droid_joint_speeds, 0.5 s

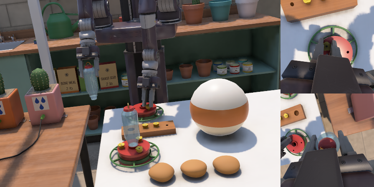R joints -6 28 27 107 -1 -9 1, 501 -143 230, 45 5 -89, 11 -99 0, 56. L joints -11 57 27 94 -1 -23 2, 489 101 73, 41 -9 -91, -19 -98 1, 21. Torso joints 772. Camera 1797 337 616, -92 -19 -34, -16 98 -11

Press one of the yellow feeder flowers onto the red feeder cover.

[0.00, 0.00, 0.00, 0.00, 0.00, 0.00, 0.00, 0.48, 0.00, 0.06, 0.00, -0.05, 0.00, -0.01, 0.00, 1.00, 0.000]
